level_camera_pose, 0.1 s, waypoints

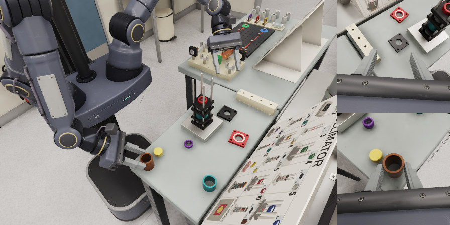R -141 587 376, 73 68 3, 4 0 -100, 39. L 167 494 674, 9 71 -70, -99 0 -13, 62. Base. Camera 630, -7 72 69, 100 9 0
R465647344573568503504500400039 L542623419509571430401500487062 B500500500

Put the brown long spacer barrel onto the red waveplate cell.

R465640345573568503504499400036 B500499500
